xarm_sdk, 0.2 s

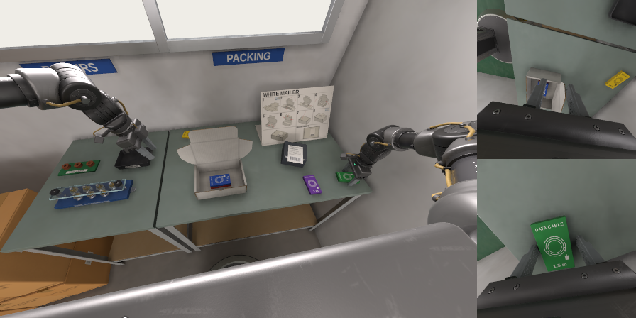R 450 -643 12, 0 0 -100, 96 -26 0, 74. L 579 248 246, 0 -25 -97, 100 -1 1, 40. Base. Head -10 52. Camera 125 -14 715, 60 -11 -79, -18 -98 0
right.set_servo_cartesian([450.0, -642.7, 12.5, -179.9, -0.2, 74.8])
right.set_gripper_position(569)
left.set_servo_cartesian([578.8, 248.5, 245.7, 179.6, 14.2, 89.1])
left.set_gripper_position(305)
base.move(0.0, 0.0, 0.0)
head.move(-10.1, 52.1)

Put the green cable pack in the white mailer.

right.set_servo_cartesian([449.6, -642.1, 13.5, -180.3, 0.3, 74.8])
right.set_gripper_position(546)
left.set_servo_cartesian([578.0, 248.9, 246.0, 179.6, 14.2, 89.1])
